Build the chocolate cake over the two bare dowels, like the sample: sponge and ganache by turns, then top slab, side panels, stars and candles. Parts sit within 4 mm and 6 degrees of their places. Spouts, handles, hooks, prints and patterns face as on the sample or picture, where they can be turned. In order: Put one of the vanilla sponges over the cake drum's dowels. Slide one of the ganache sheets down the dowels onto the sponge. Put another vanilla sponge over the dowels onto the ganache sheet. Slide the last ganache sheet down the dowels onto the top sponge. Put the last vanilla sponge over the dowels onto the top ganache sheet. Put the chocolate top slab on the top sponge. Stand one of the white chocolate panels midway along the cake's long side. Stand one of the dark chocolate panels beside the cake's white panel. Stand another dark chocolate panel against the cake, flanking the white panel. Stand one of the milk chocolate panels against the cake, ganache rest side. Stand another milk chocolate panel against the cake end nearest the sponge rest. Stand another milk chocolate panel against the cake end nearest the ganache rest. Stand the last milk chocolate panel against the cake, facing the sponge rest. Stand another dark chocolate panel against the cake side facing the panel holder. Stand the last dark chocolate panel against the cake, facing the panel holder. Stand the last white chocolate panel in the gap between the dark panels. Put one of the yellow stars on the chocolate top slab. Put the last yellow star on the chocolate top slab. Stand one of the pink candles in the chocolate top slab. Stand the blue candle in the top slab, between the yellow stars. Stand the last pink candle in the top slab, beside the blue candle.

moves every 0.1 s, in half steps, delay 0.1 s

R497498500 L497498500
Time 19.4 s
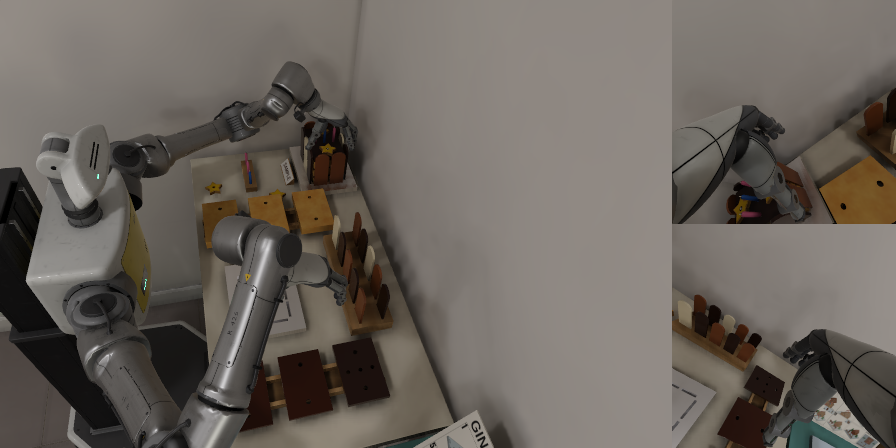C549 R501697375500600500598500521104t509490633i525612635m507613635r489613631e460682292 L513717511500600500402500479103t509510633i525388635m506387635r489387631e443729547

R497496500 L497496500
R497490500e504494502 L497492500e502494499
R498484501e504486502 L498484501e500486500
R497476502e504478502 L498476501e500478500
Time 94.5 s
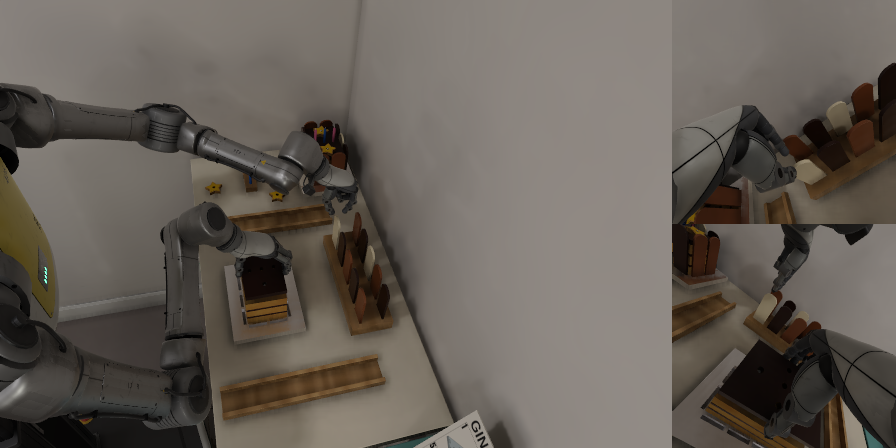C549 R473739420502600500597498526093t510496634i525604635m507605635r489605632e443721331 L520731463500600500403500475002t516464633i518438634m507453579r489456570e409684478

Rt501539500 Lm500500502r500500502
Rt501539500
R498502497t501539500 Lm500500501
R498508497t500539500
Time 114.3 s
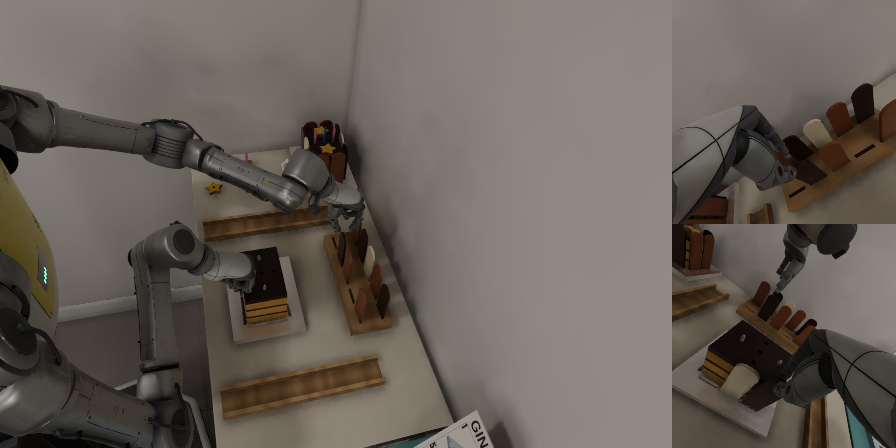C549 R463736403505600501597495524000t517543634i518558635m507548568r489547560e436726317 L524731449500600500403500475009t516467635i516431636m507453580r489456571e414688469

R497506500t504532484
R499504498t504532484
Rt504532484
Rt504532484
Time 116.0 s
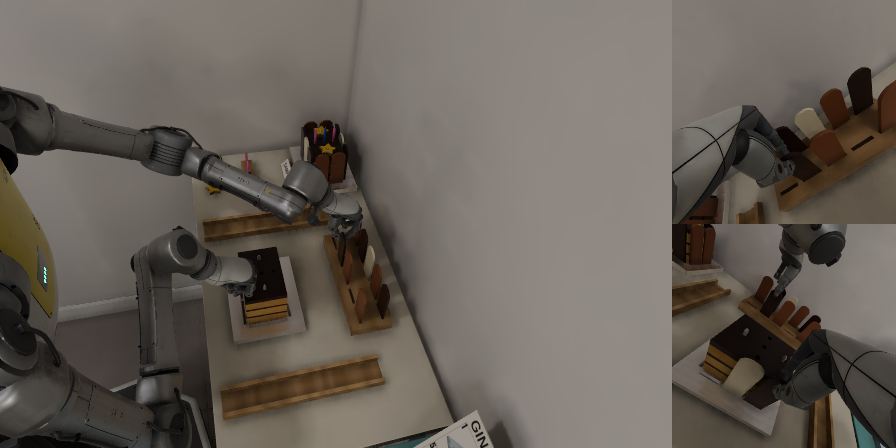C549 R463740403503600501597496524000t517540634i517561635m507548568r489547560e436726315 L524740449500600500403500476000t517460633i518439635m507453579r489456570e413691467

Rm500499507 Lt502477491i504522490m500500497r500500497
Rt500497500i500502500m500499505r500499506 Lt504468484i506531483
Rm500499507r500499506 Lt503469485i505529484m500500497r500500497
Rm500500506r500499505 Lt503470485m500500497r500500497
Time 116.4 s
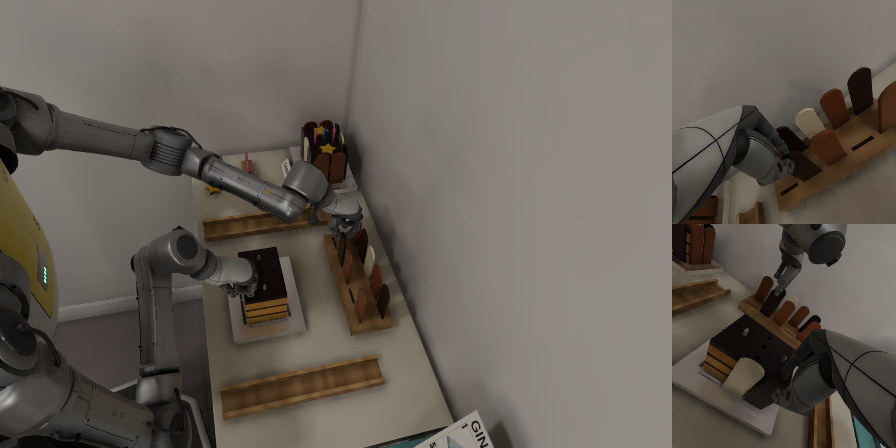C549 R463740403503600501597496524007t516534634i517567635m507547574r489545566e436726315 L524740449500600500403500476000t517457633i519441634m507453577r489456568e413691467

Rr500499504 Lt503471486m500500497r500500497
Lt503471486m500500497r500500497
Rm500500502 Lt503471486m500500497r500499497
L499496498t503471485m500500497r500499497
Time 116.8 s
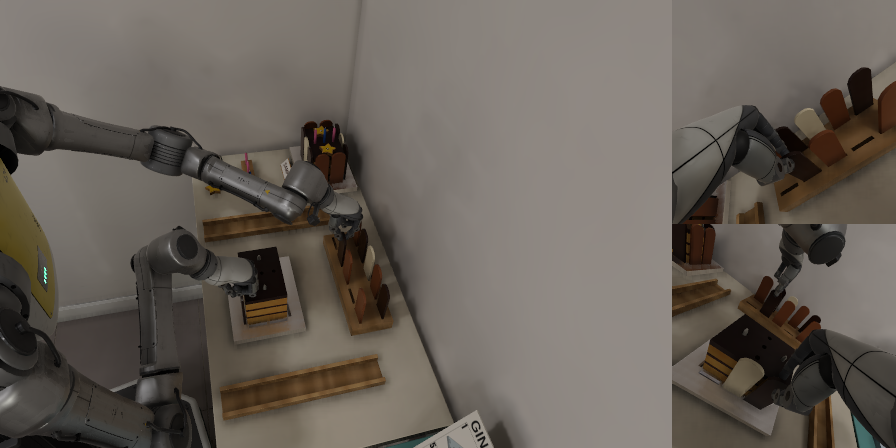C549 R463740403503600501597496524007t516534634i517567635m507547579r489544571e436726315 L524740449500600500403500476000t517457633i518441634m507453574r489456565e413691467

R500498500 L499484498t503470485m500500497r500499497
R503494500 L499470498t503471486m500500497e507484510
R503484500 L494450499t503471486m500500497r500499498
R502470499 L488438501t503471486m500499497
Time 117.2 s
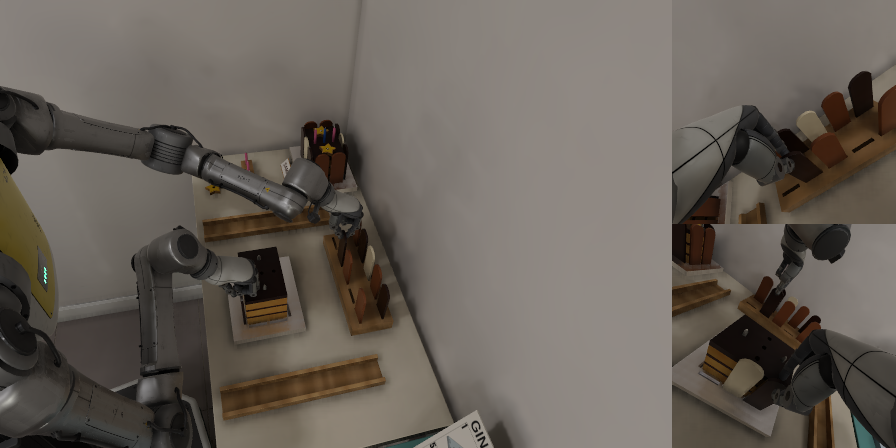C549 R463739403503600501597496524007t516534634i517567635m507547580r489544571e437725316 L524736449500600500403500476000t517457633i518441634m507452570r489455561e414689469

R506454498 L463440504t503471486r500498499
R518446495t500498500i500502500e526488523 L434454507t503471486
R547448491e542482514 L409472513500500500500t503471486
R577460487500500503500e553476502 L394488516500500500500t503471486
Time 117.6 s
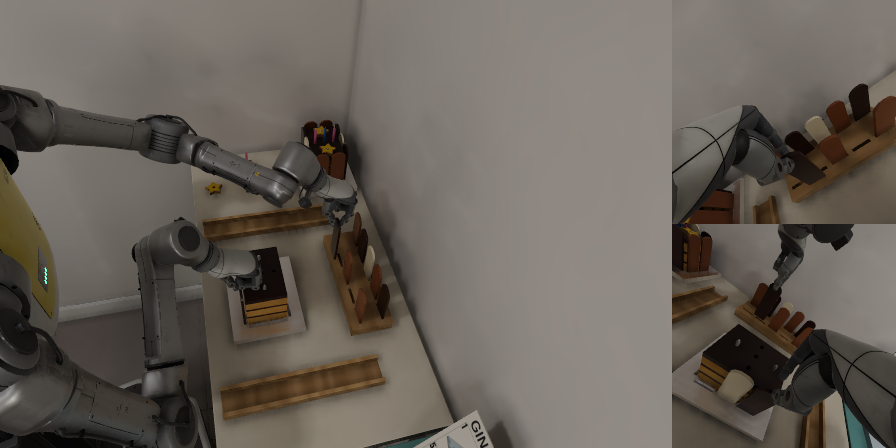C549 R467730403503600501597496525008t516533634i517567635m507547581r489544571e442723320 L514725450501600500403501475000t517457633i518441634m507451568r489453560e405689477

R597474485i499501500e555474491 L387498513500500500500t503471486
R605484482e555474484 L386504509500500500500t503471486
R608490480500500500500e554474479 L386508502500500500500t503471486
R610494479e551472479 L386508497t503471486
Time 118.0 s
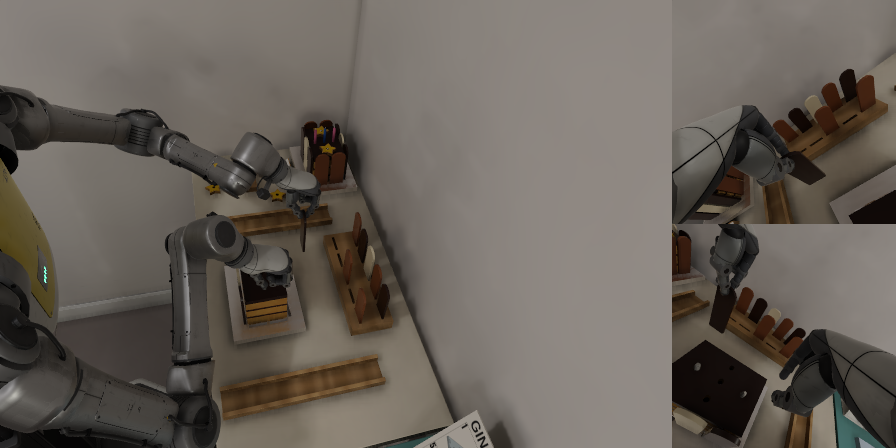C549 R487725400501600500597499525009t516532634i516569635m507547581r489544571e453718317 L491725453503600501403503475000t517457633i518441634m507451568r489453560e385694486

R610496479e549470480 L384510496t503471486
R610498479502500499500e548468481 L387512492500500500500t503471486
R610502479500500500500 L388516483t503471486
R608504480500500500500 L393518470500500500500t503471486e415512501
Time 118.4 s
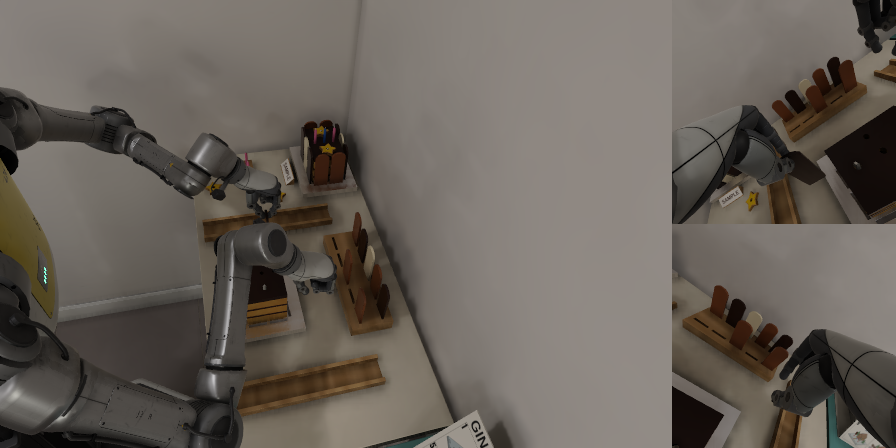C549 R511725396500600500597500525009t516532634i516569635m507547581r489544571e463712313 L467727452504600501403504475000t517457633i518441634m507451568r489453560e364698489

R601506480 L414520451t503471486
R591506480502500499500 L439522431t503471486
R568506482 L473522416500502500500t503471486
R542506487 L501518414t503471486
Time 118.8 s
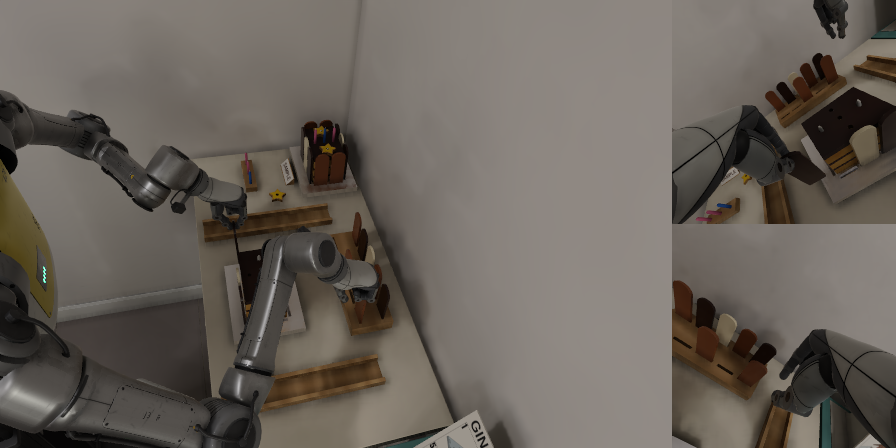C549 R531726393499600500597501525009t516532634i516569635m507547581r489544571e470706312 L451731440504600501403505476000t517457633i518441634m507451568r489453560e356705483

R520502493 L512512433t504471486
L510506459t504471486
L505502482t504471486
Lt504471486
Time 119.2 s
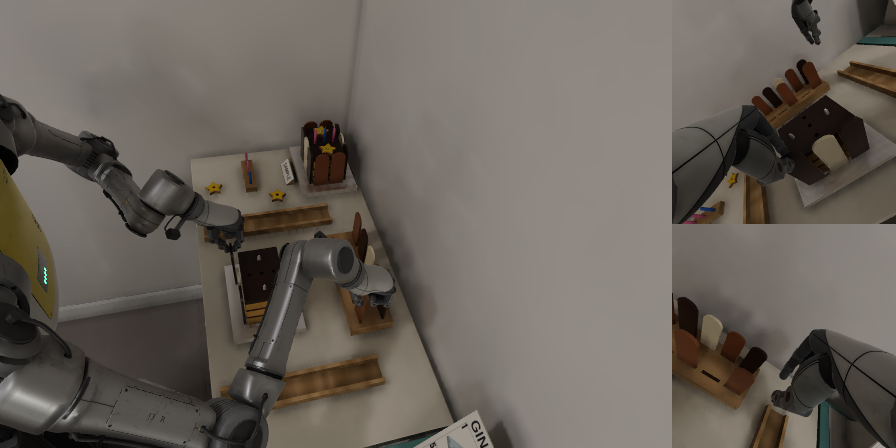C549 R536726392500600500597500525009t516532634i516569635m507547581r489544571e471705311 L454734428504600501403505476000t517457633i518441634m507451568r489453560e362710476

Lt504471486
Lt504471486
Lt504471486
Lt504471486
Lt504471486
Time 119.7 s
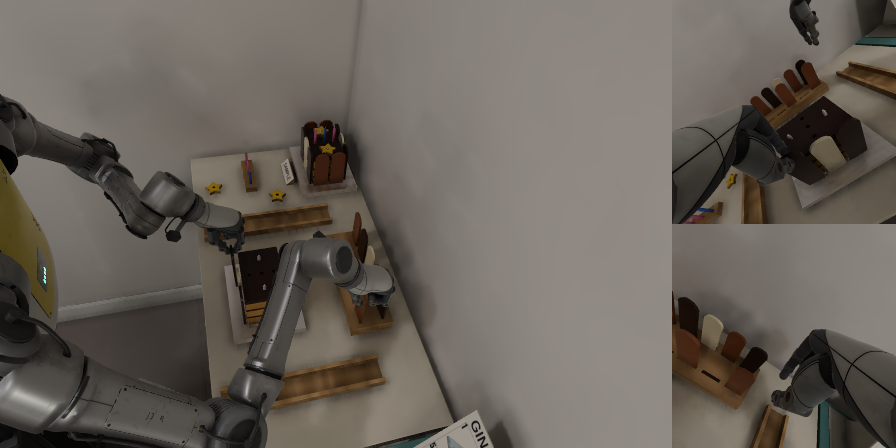C549 R535727392500600500597500525009t516532634i516569635m507547581r489544571e471705311 L454734428504600501403504476000t517457633i518441634m507451568r489453560e362710476

Lt504471486
Lt504471486
Lt504471486
Lt504471486
Lt504471486
Lt504471486
Lt504471486
Lt504471486
Lt504471486
Lt504471486
Lt504471486
Lt504471486
L502500499500498500500t504471486
L506504501t504471486
L507506500500498500500t504471486
L507506500501496502500t504471486
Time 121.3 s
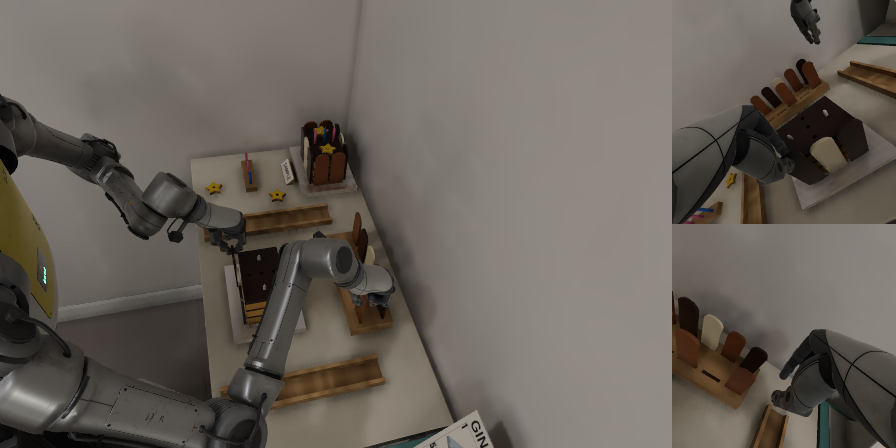C549 R535727392500600500597500525009t516532634i516569635m507547581r489544571e471705311 L455735429504600501403504475000t517457633i518441634m507451568r489453560e362710476

L506506501t504471486
L500508500t504471486
L497508500t504471486e499496506
L497510500t504471486
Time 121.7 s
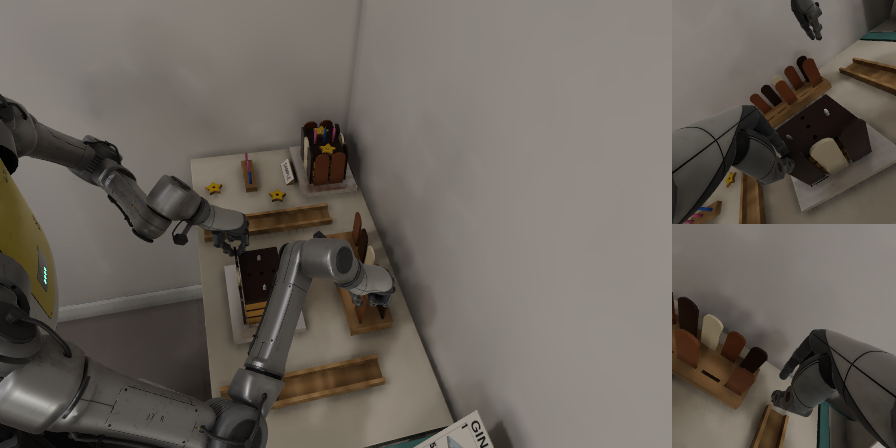C549 R535727392500600500597500525009t516532634i516569635m507547581r489544571e471705311 L456737429503600501404504474000t517457633i518441634m507451568r489453560e363711475

L497506500t504471486
L497506500t504471486
R499500498 L499506498498500501500t504471486
Lt504471486
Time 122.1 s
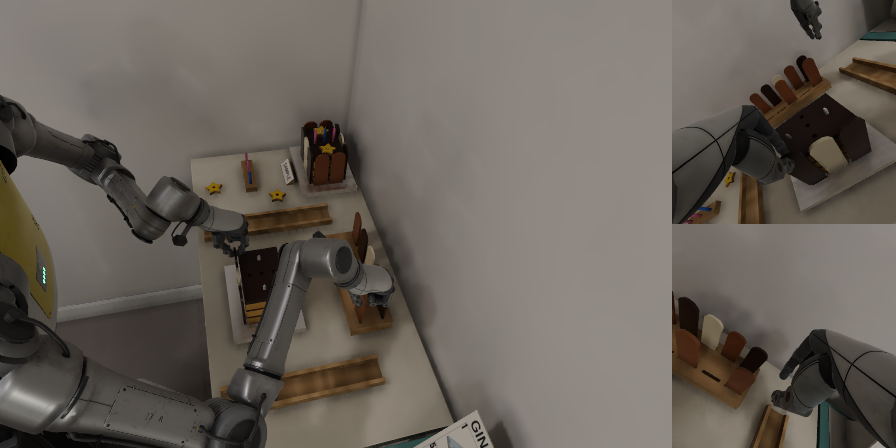C549 R535727392500600500597500525009t516532634i516569635m507547581r489544571e471705311 L456737429504600501404504474000t517457633i518441634m507451568r489453560e363710476

Lt504471486
L497502500t504471486
L497494500t504471486
L497492500t504471486
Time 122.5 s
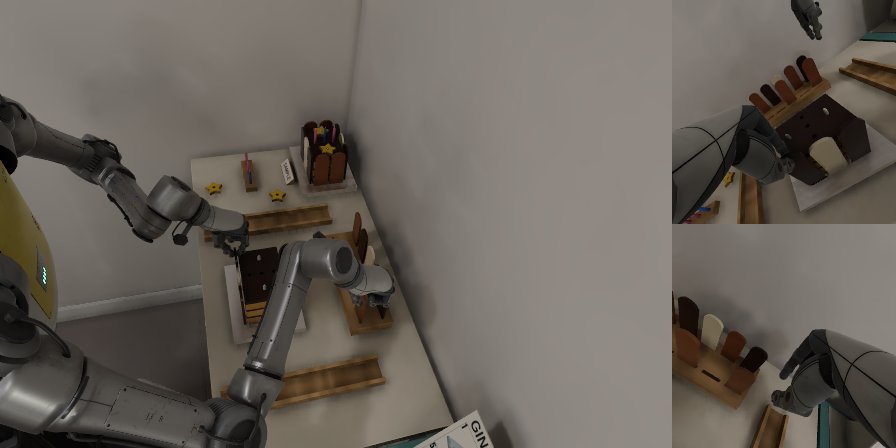C549 R535727392500600500597500525009t516532634i516569635m507547581r489544571e471705311 L456737429503600500404503474000t517457633i518441634m507451568r489453560e363710476

L500494500t504471486
Lt504471486
L499500498t504471486
L499504498t504471486
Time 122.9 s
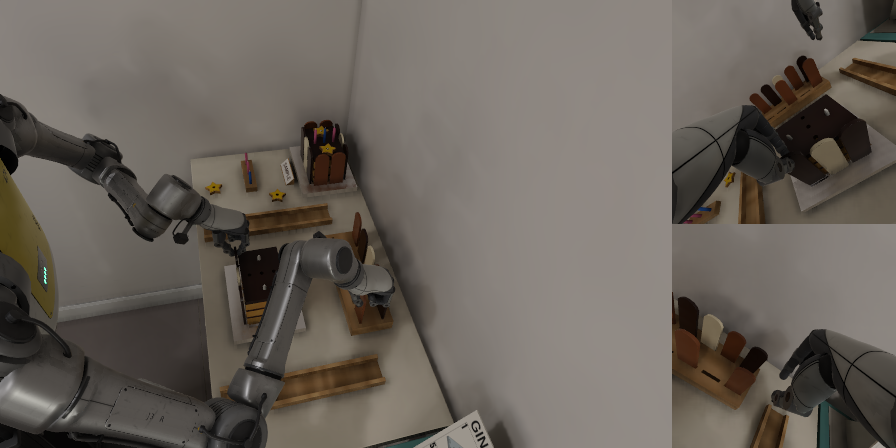C549 R535727392500600500597500525009t516532634i516569635m507547581r489544571e471705311 L456736429503600500404503474000t517457633i518441634m507451568r489453560e363710476

L499508498t504471486
L497506500t504471486
Lt504471486
Lt504471486
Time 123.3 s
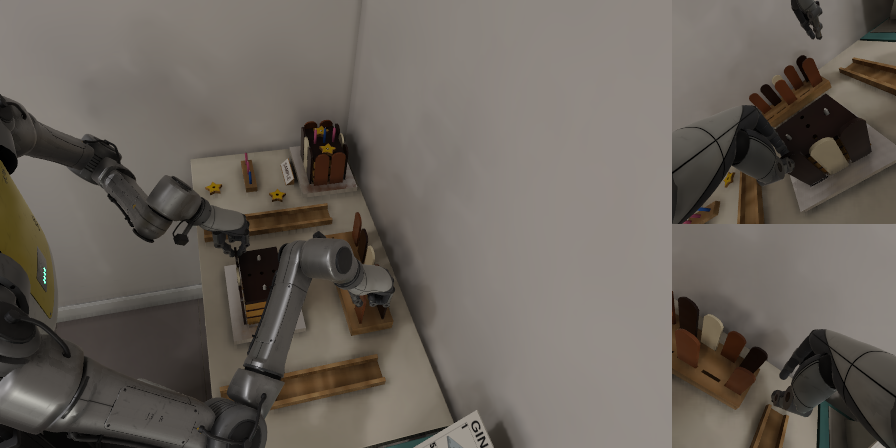C549 R535727392500600500597500525009t516532634i516569635m507547581r489544571e471705311 L456737429504600500404504474000t517457633i518441634m507451568r489453560e363710476

Lt504471486
Lt504471486
L499502498t504471486
L498494497t504471486
L496492498t504471486
L494494499t504471486
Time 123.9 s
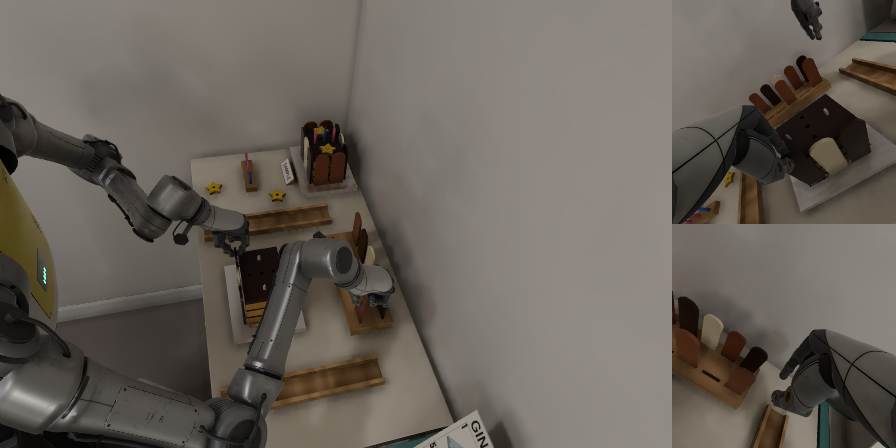C549 R535727392500600500597500525009t516532634i516569635m507547581r489544571e471705311 L456736429503600500404503474000t517457633i518441634m507451568r489453560e363710475

Lt504471486
L496500498t504471486
L496504498t504471486
L498508497t504471486
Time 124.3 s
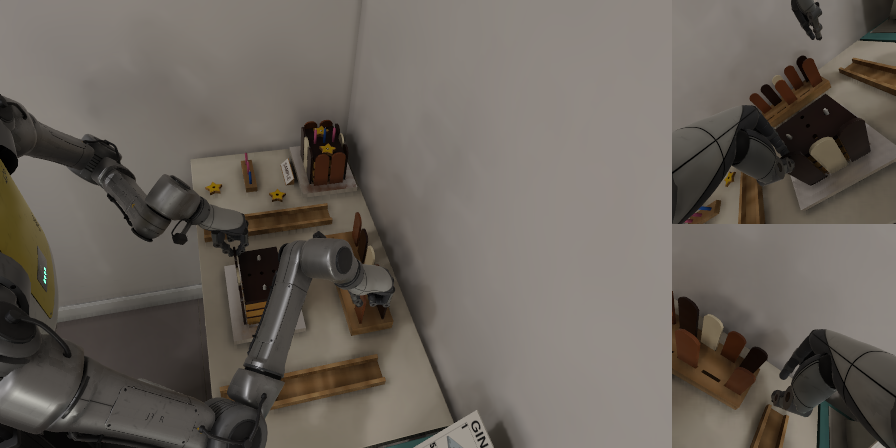C549 R535727392500600500597500525009t516532634i516569635m507547581r489544571e471705311 L456737429503600500404503474000t517457633i518441634m507451568r489453560e363710475

L499506498t504471486
Lt504471486
Lt504471485
Lt504471485
Lt504471486
L497502500t504471486
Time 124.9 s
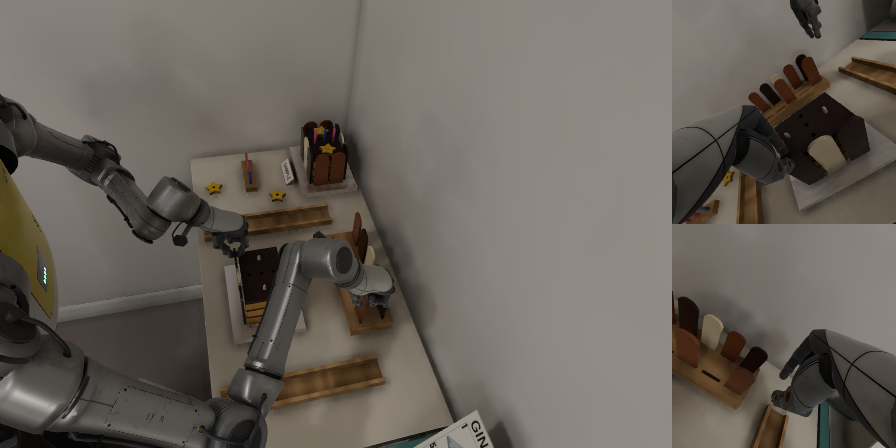C549 R535727392500600500597500525009t516532634i516569635m507547581r489544571e471705311 L456738429503600500404503474000t517457633i518441634m507451568r489453560e362711475

L497506500t504471486
L499510498501500502500t504471486
L499510498500500503500t504471486
L499506498t502485494i502515494
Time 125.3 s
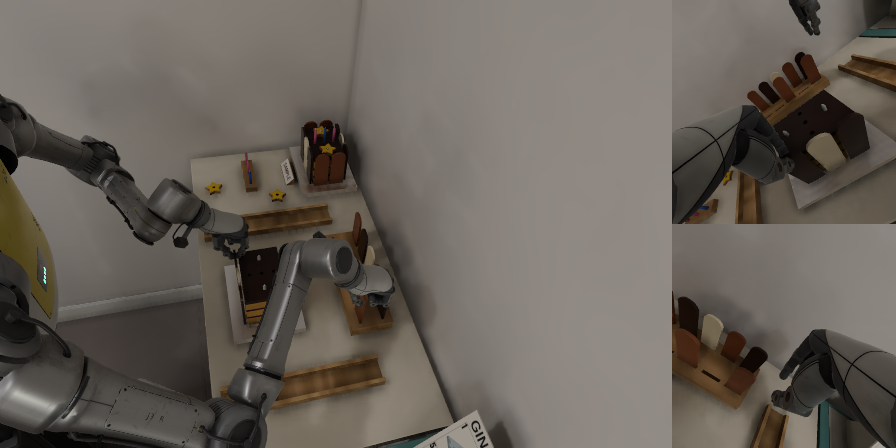C549 R535727392500600500597500525009t516532634i516569635m507547581r489544571e471705311 L456740429502600500404502474000t517457633i518441634m507451568r489453560e362711475

L499502498t500499500i500501500
Lt500501500i500499500
hold
Lt500500499i500500499
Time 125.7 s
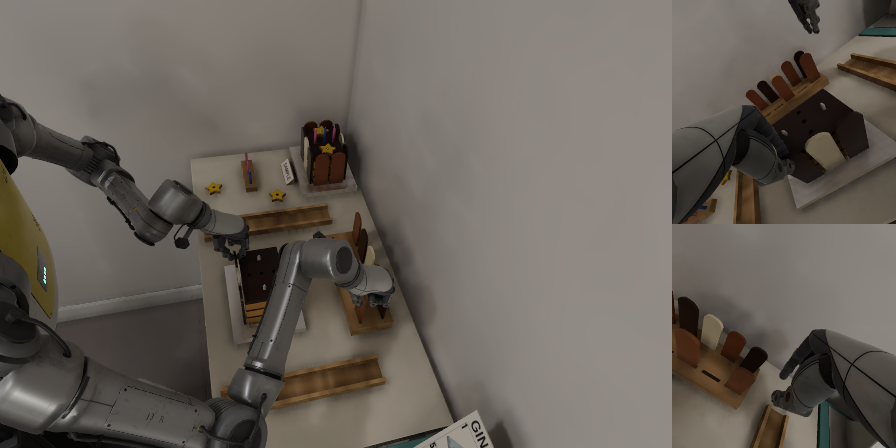C549 R535727392500600500597500525009t516532634i516569635m507547581r489544571e471705311 L456740429502600500404502474000t517459633i518439635m507451568r489453560e362711475

Lt500500499i500499500
Lt500502500i500498500
Lt500502500i500498500
hold
Lt499503500i499498500m500500502r500502504
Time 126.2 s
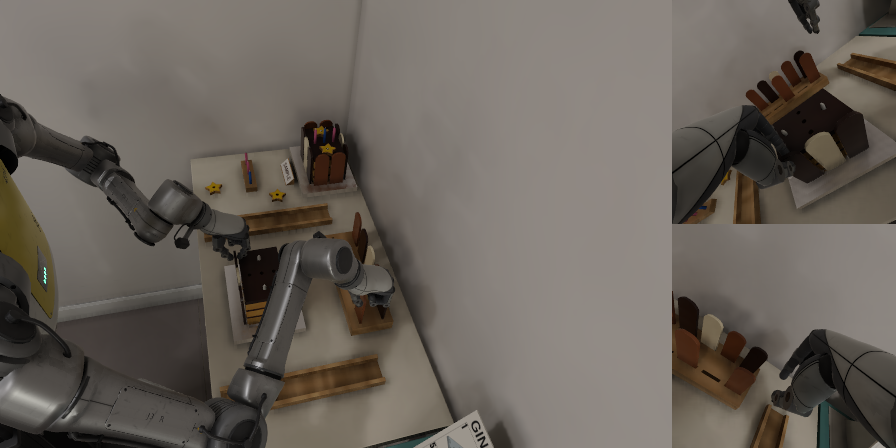C549 R535727392500600500597500525009t516532634i516569635m507547581r489544571e471705311 L456740429502600500404502474001t517461633i518437634m507451568r489453560e362711475

Lt499503501i499498501m500501508r500501505
Lt499503501i499498501m500501506r500501506
Li499498501m500501508r500501506
R498500504 L500498500m500500506r500501505
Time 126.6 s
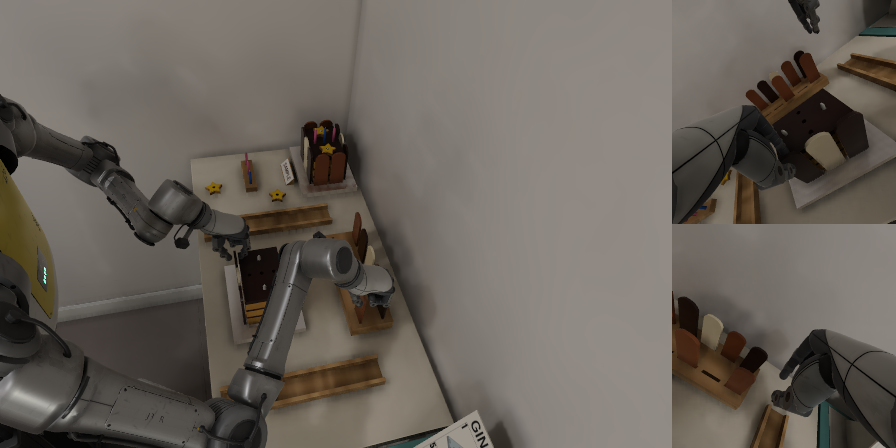C549 R535727392500600500597500525009t516532634i516569635m507547581r489544571e471705311 L456740429502600500404502474005t516465634i517434635m507453575r489455567e362711475

R497504517 L503496500t500501500r500502504
R497508534 L503490500
R497514551 L500482500m500500501
R498516553 L501468502
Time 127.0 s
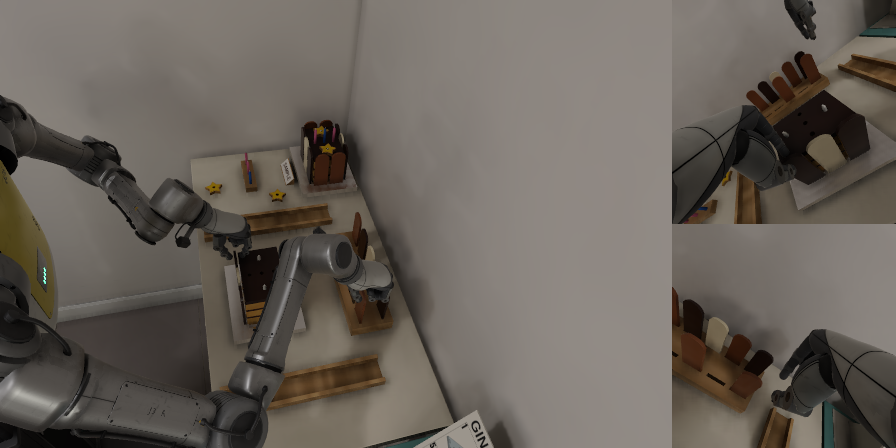C549 R535729399500600500597500525009t516532634i516569635m507547581r489544571e471705317 L456738429502600500404502474006t516465634i517434636m507453579r489457571e363711475

R497512541 L504456502e528486512
R497506524 L520452508t500502501i500498500e540480516
L545456519e553474516
L570464529
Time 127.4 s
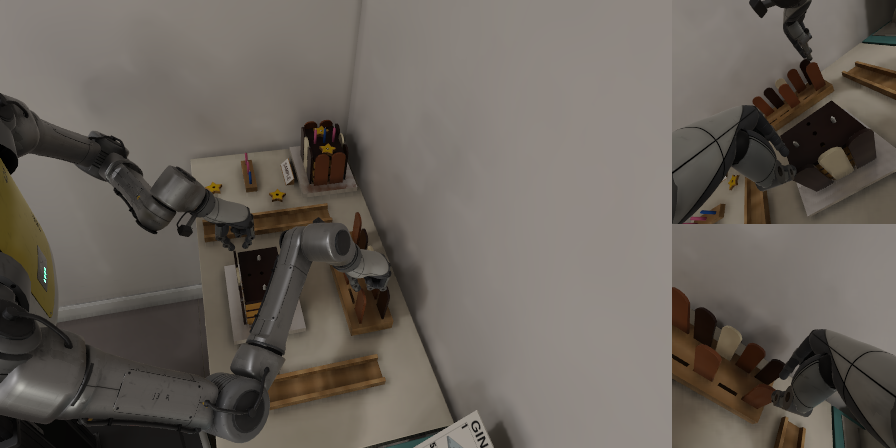C549 R535731405500600500597500525009t516532634i516569635m507547581r489544571e471704322 L461729432502600500404502474008t516467635i517433636m507453580r489457571e371707478

L584472539
L589478543500502500500
L592480543500502500500
L592484543
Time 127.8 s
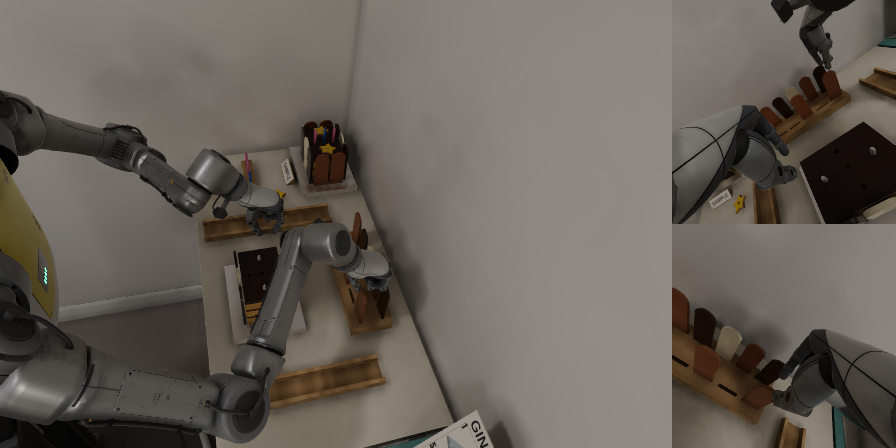C549 R535731405500600500597500525009t516532634i516569635m507547581r489544571e471704322 L480725441501600500403501475009t516467635i517432636m507453580r489457571e384701480

L590490544e559464505
L588498548502500499500
L589504550
L583508549500500500500
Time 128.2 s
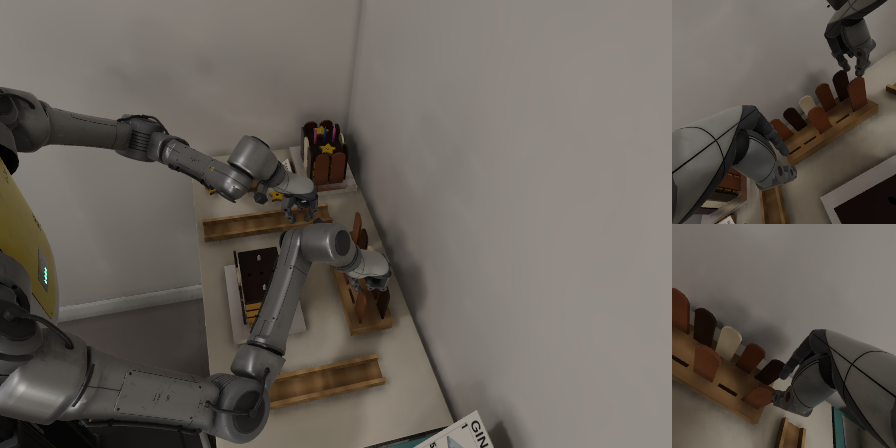C549 R535731405500600500597500525009t516532634i516569635m507547581r489544571e470705322 L500724451500600500403500475009t516467635i517432636m507453580r489457571e396693480

L576510545
L559508535
L538506522
L518502512
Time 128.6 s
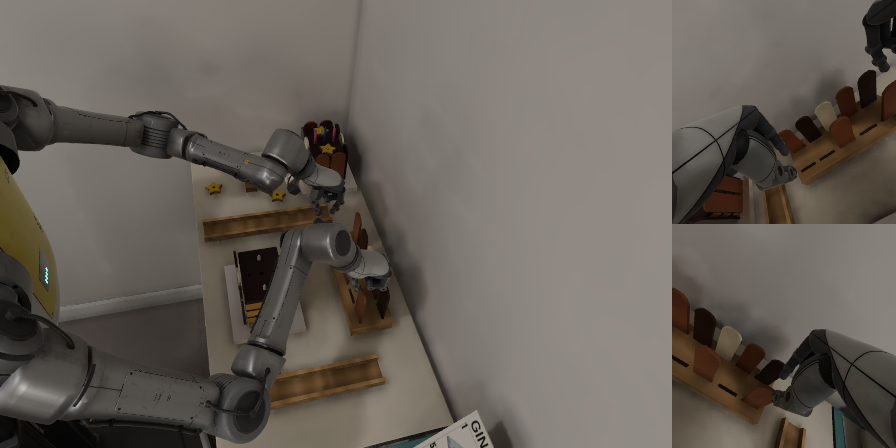C549 R535731405500600500597500525009t516532634i516569635m507547581r489544571e470705322 L513726459499600500403499475009t516467635i517432636m507453580r489457571e404689478

L505500504
hold
hold
hold
hold
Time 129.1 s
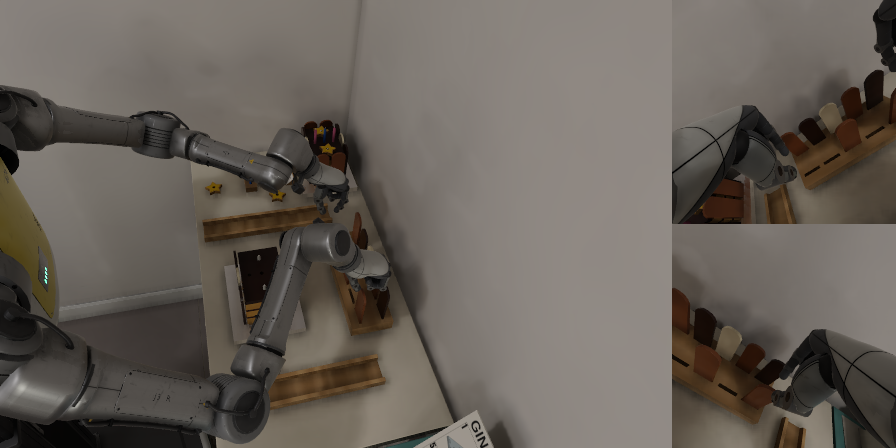C549 R535731405500600500597500525009t516532634i516569635m507547581r489544571e470705322 L514726459500600500403500475009t516467635i517432636m507453580r489457571e405689478

R497508500
R497518500
R499528498e499500498
R499534498
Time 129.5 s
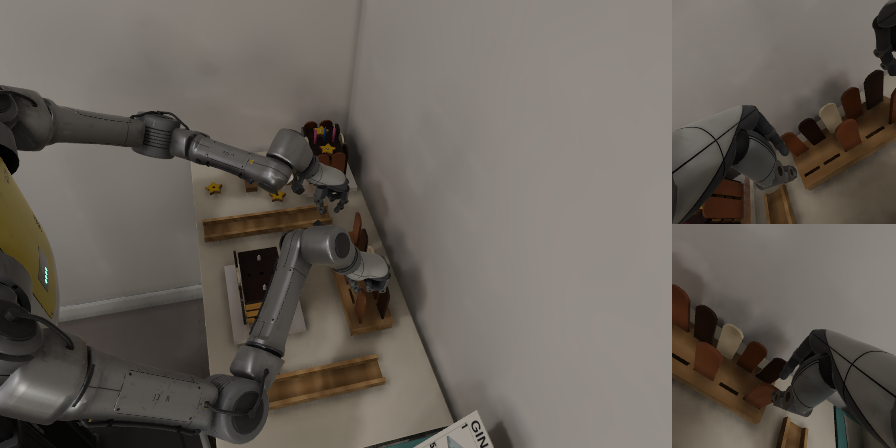C549 R535735405500600500597500525009t516532634i516569635m507547581r489544571e470705322 L514726459500600500403500475009t516467635i517432636m507453580r489457571e405689478

R499532498t500503501i500497501
R497522500
R497510500t500502500i500498500
Rt501509498i502491498m499500498r500500499
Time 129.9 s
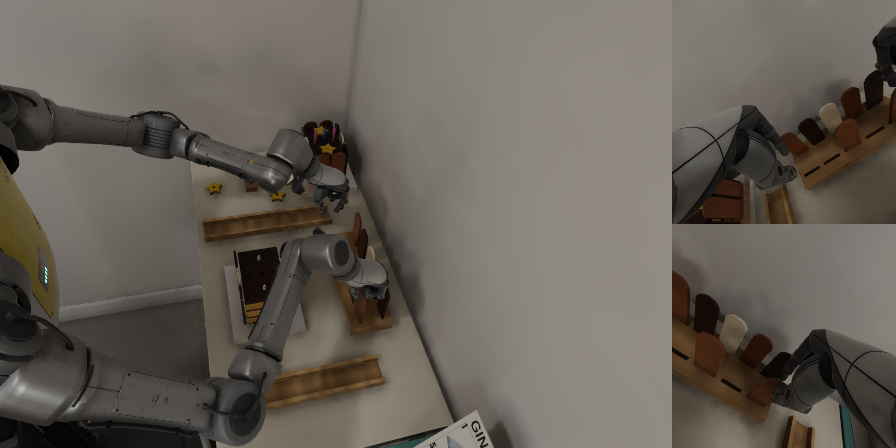C549 R535740405500600500597500525006t516535635i517566636m507547581r489544571e469706321 L514727459500600500403500475009t516467635i517432636m507453580r489457571e405689478

Rt500502500i500499500m499500500r500499500
R498498497i500499500
Rt500501501i500499501m500500501r500500501
Rt500504500i500496500
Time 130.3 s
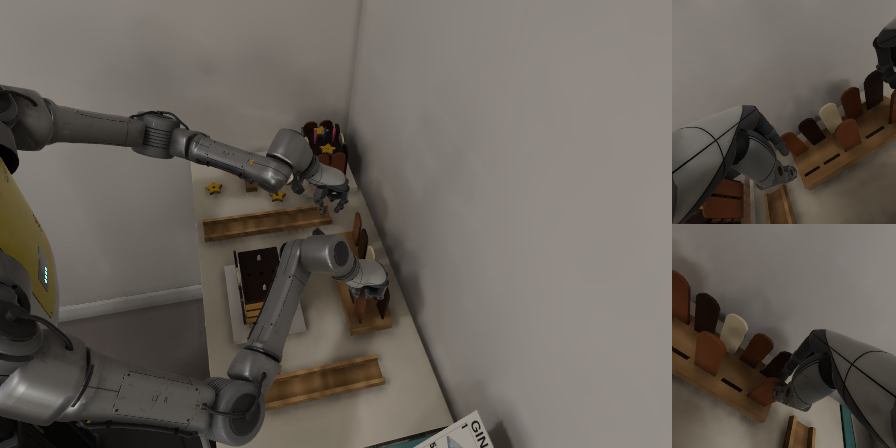C549 R535740405500600500597500525001t516538635i517563636m506547580r489543571e468706321 L514726459500600500403500475009t516467635i517432636m507453580r489457571e405689478

Rt501505500i500495500
Rt501505500i501494500
Rt500506498i501493498m500500499r500500499
Rt502519492i504481491m500500497r500500497
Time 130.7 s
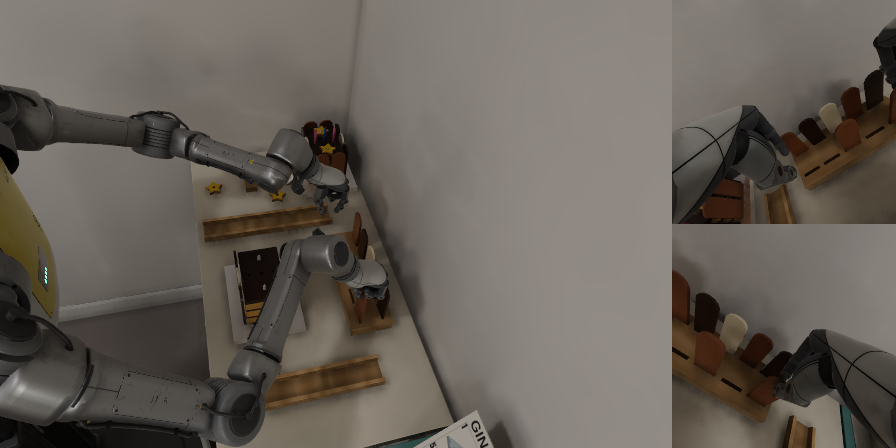C549 R535740405500600500597500525000t517541635i518559637m506547580r489544572e468706321 L514726459500600500403500475009t516467635i517432636m507453580r489457571e405689478

Rt504531484i506470483m500500496
Rt504534482i506468481r500500497
R497498500t504533484m500500497r500500497
Rt504532484m500500497r500500497
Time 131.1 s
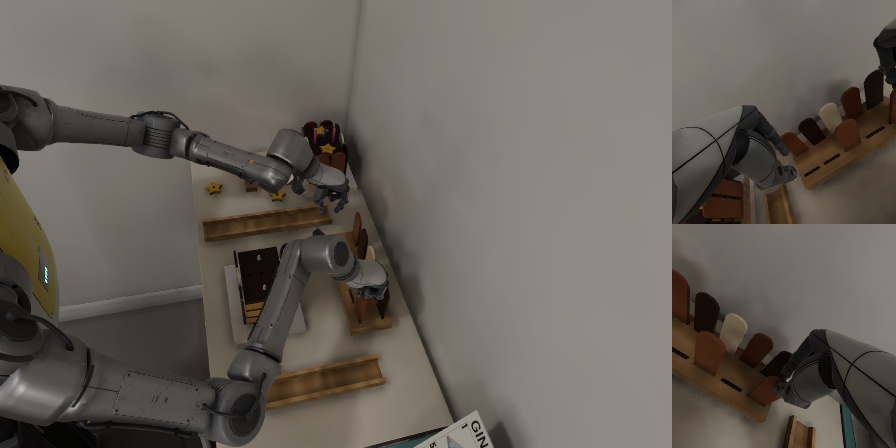C549 R535740405500600500597500525000t517543634i518558635m507547576r489544568e468706321 L514726459500600500403500475009t516467635i517432636m507453580r489457571e405689478

Rt504533484m500500497r500500497
Rt504533483m500500497r500501497
R499496498t504533483m500500497r500501497
R499486498t504533483m500500497r500501497
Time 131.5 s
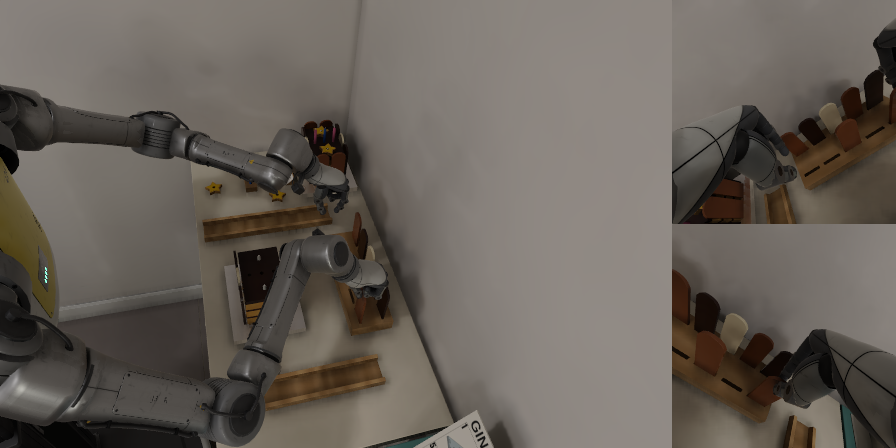C549 R535740405500600500597500525000t517543634i518558635m507548572r489544564e468706321 L514726459500600500403500475009t516467635i517432636m507453580r489457571e405689478

R499470498t504533484m500500497r500501497
R496452498t504533484m500500497
R493440497500498500500t504533484m500501497r500501498
R485446496500490500500t504533483r500501499
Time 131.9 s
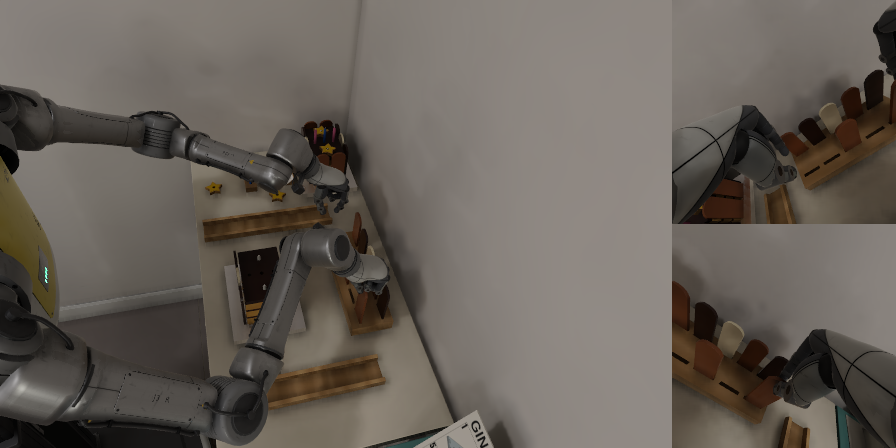C549 R535731405500600501597500525000t517543634i518558635m507548569r489546561e470705322 L514726459500600500403500475009t516467635i517432636m507453580r489457571e405689478

R475462493500480500500t504533483
R463476489500472500500t504533484
R455484488500466500500t504533484e504500458
R451492486500464500500t504533484
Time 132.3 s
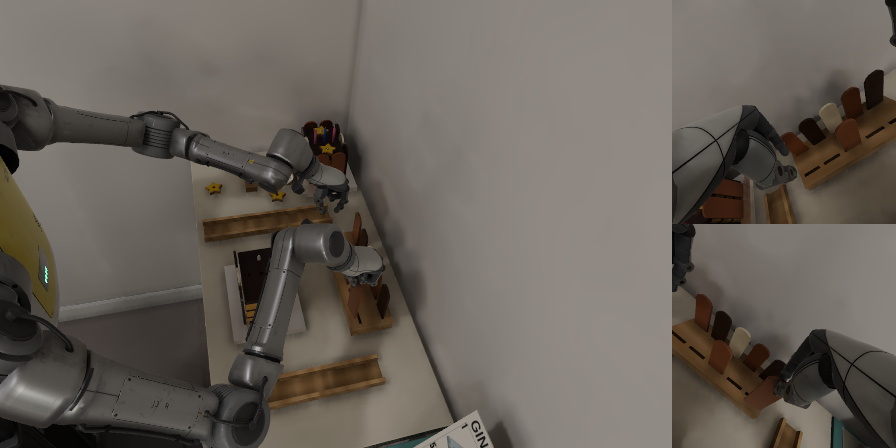C549 R528726403501600500590499543000t517543634i518558635m507549568r489546560e471705315 L514726459500600500403500475009t516467635i517432636m507453580r489457571e405689478

R451498486501462502500t504533483 L499498498
R449502487501462502500t504533483 L503500490
R450504489503464500500t504533484 L508502480
R450504489503464500500t504533484 L516504464
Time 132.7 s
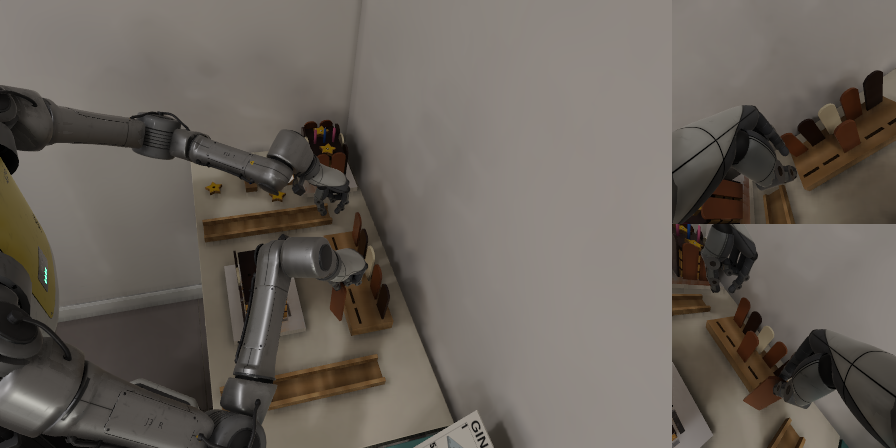C549 R518726401501600502575498566000t517543634i518558635m507549568r489546560e470706305 L515727457500600500403500475009t516467635i517432636m507453580r489457571e406689476

R449506487500462500500t504533484 L525506448
R449506487500462500500t504533483 L535508431e545498456
R449506487501464502500t504533483 L539510424
R449506490501464502500t504533484 L535510429
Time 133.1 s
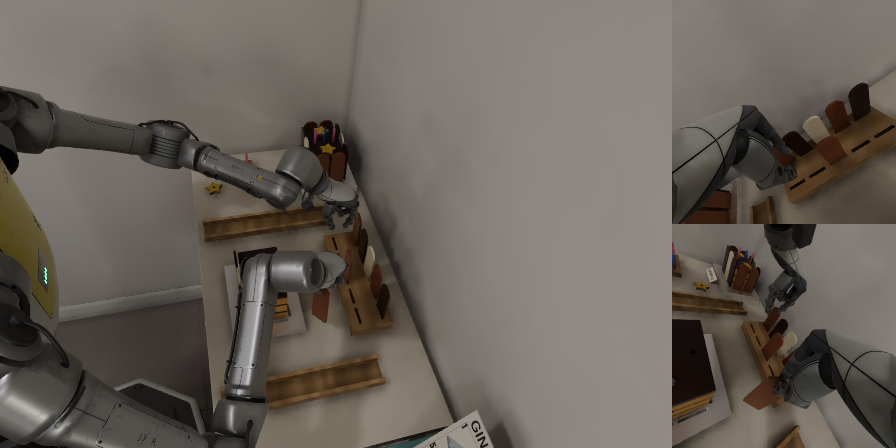C549 R507727398501600502555498584000t517543634i518558635m507549568r489546560e469706296 L522729444500600500403500475009t516467635i517432636m507453580r489457571e414689468

R448506492503462500500t504533484 L528510439
R448506492503462500500t504533484 L519504457
R448506492501464502500t504533483 L510502473
R448506495500464500500t504533483
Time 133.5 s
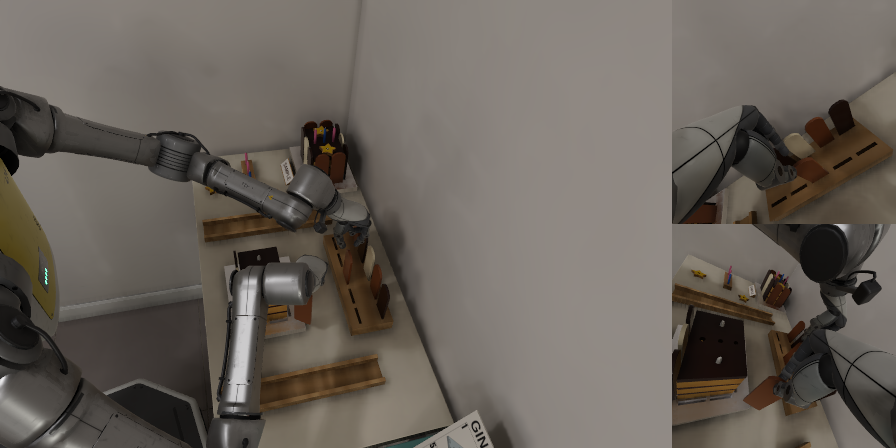C549 R497729396500600503530497595000t517543634i518558635m507549568r489546560e469704289 L528731434500600500403500475009t516467635i517432636m507453580r489457571e420690460

R447508498500462500500t504533484
R447508498501462502500t504533484
R447508498501464502500t504533484
R450508499501464502500t504533483 L497498500
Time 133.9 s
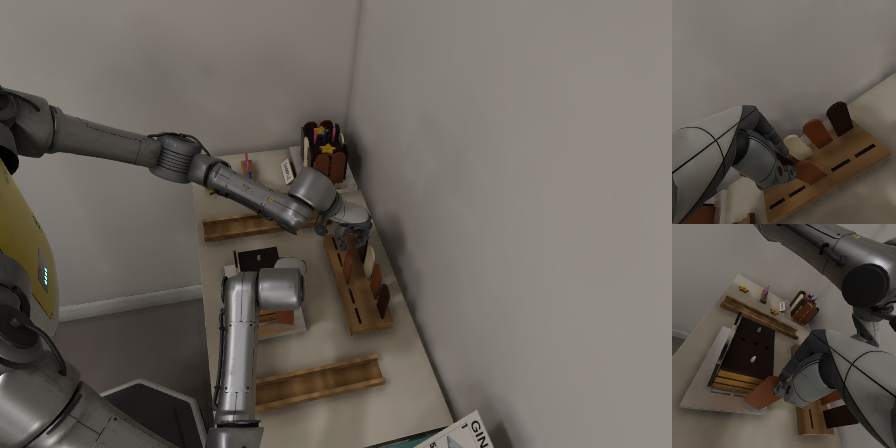C549 R486731396500600504503496600000t517543634i518558635m507549568r489546560e470701285 L528731434500600500403500475009t516467635i517432636m507453580r489457571e420690459

R450510499500464500500t504533483
R451508500502466499500t504533484
R455508502501470502500t504533484
R464508501501480502500t504533484
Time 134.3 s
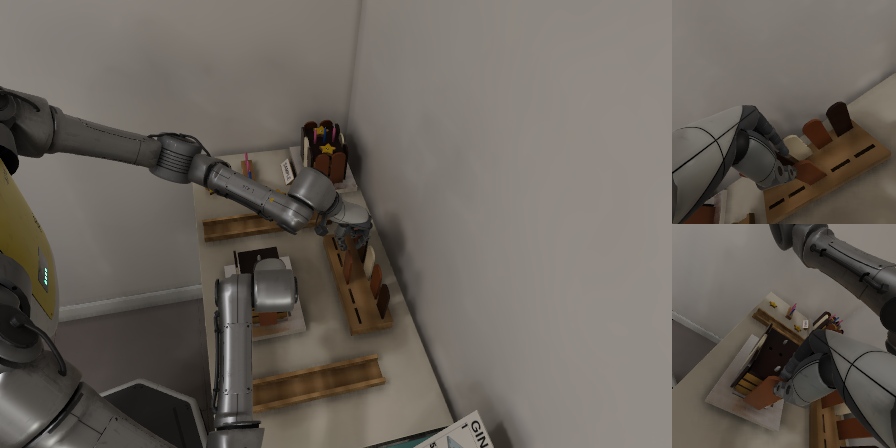C549 R476733395499600505479495598000t517543634i518558635m507549568r489546560e472699284 L528731434500600500403500475009t516467635i517432636m507453580r489457571e420690459

R471506501t504533483
R483502500t504533483
Rt504533484
Rt504533484
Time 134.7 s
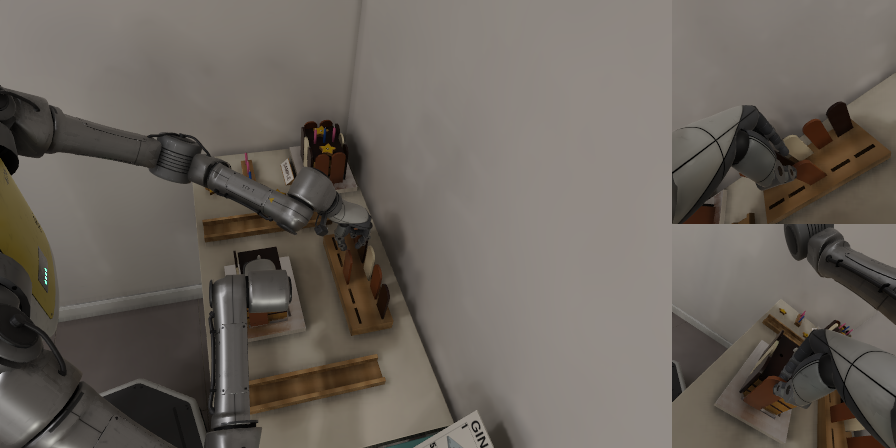C549 R473734395499600505475495597000t517543634i518558635m507549568r489546560e472699284 L528731434500600500403500475009t516467635i517432636m507453580r489457571e420690459

Rt504533484
Rt504533483
Rt504533483
R495498503t504533484 L496496501
Rt504533484
Rt504533484 L497498502
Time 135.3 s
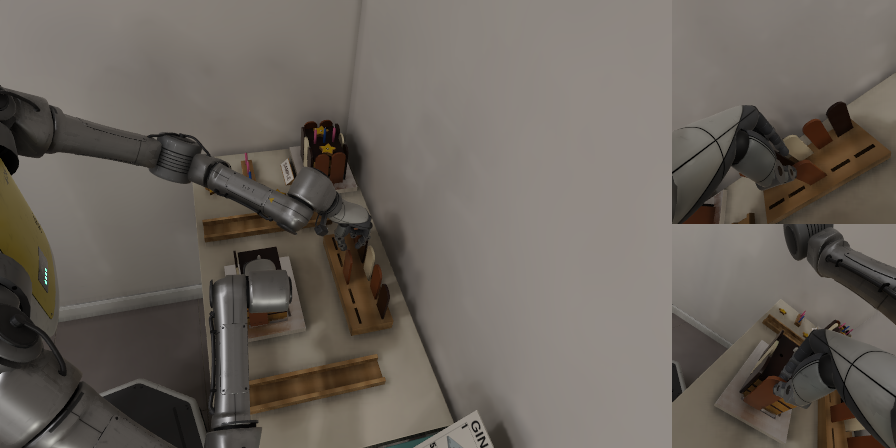C549 R473734396499600505475495597000t517543634i518558635m507549568r489546560e472699284 L528731434500600500403500475009t516467635i517432636m507453580r489457571e420690460

Rt504533483 L497498502
Rt504533483
Rt504533483
Rt504533484
Rt504533484
Rt504533484
Rt504533484
Rt504533484
Rt504533483
Rt504533483
R497500502t504533483
R495502506499500498500t504533484
